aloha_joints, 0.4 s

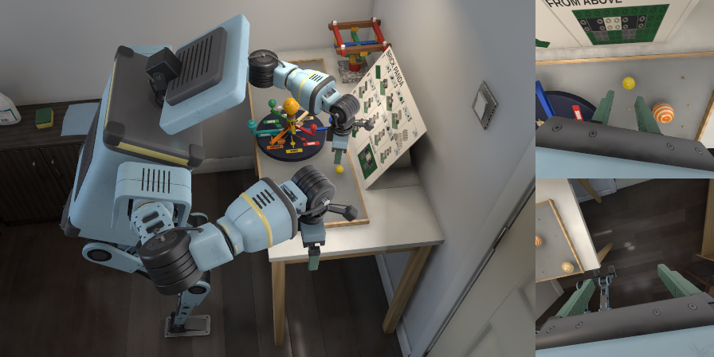R joints 12 124 32 103 123 -91 28, 445 -400 321, 0 0 -100, 0 -100 0, 110. L joints 116 9 -88 58 -94 89 33, 628 65 87, -1 0 -100, -28 -96 0, 37. Torso joints 357. Base. Camera 309 -994 1299, 5 63 -77, 99 -11 -3
[2.030, 0.164, -1.541, 1.016, -1.634, 1.551, 0.568, 0.34, 0.203, 2.157, 0.553, 1.791, 2.140, -1.590, 0.484, 1.00, 0.357, 0.000, 0.000, 0.000]

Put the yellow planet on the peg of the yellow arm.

[1.992, 0.109, -1.556, 0.920, -1.660, 1.501, 0.545, 0.34, 0.203, 2.156, 0.552, 1.791, 2.141, -1.590, 0.483, 1.00, 0.357, 0.000, 0.000, 0.000]
